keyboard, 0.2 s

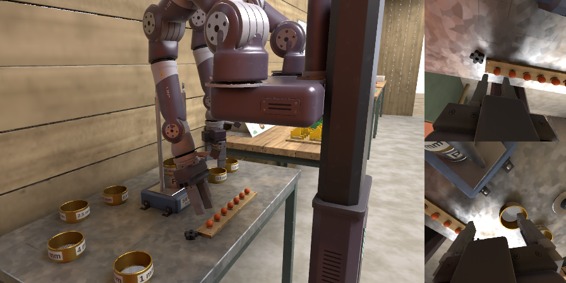R 5 350 1095, 0 100 -1, -42 1 91, 94. L -28 379 773, 32 93 -20, 51 1 86, 32. Base. Camera 1210, 0 24 97, 100 2 0

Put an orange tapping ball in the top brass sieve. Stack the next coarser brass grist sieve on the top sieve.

R> d5 f13 w35
